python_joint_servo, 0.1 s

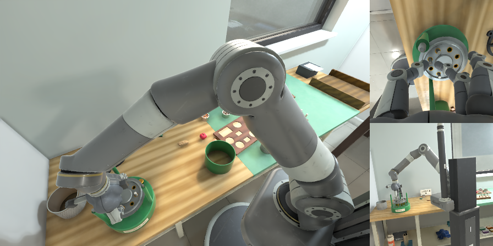R joints -24 35 23 94 -37 63 66, 512 374 145, 5 -2 -100, 88 -47 6, 12, tips 0 -18 175, 30 95 176, 0 17 177, -30 95 176. Torso joints 736. Camera 184 353 767, 48 -50 -72, -74 -67 -4
arm.servo_j([-0.416, 0.603, 0.403, 1.647, -0.644, 1.096, 1.151])
arm.gripper.move(0.012)
arm.move_thumb(0.000, -0.018, 0.175)
arm.move_index(0.030, 0.095, 0.176)
arm.move_middle(0.000, 0.017, 0.177)
arm.move_ring(-0.030, 0.095, 0.176)
torso.move(0.736)

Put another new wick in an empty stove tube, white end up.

arm.servo_j([-0.400, 0.604, 0.401, 1.629, -0.644, 1.115, 1.120])
arm.gripper.move(0.015)
arm.move_thumb(0.000, -0.020, 0.176)
arm.move_index(0.030, 0.112, 0.167)
arm.move_ring(-0.030, 0.112, 0.167)
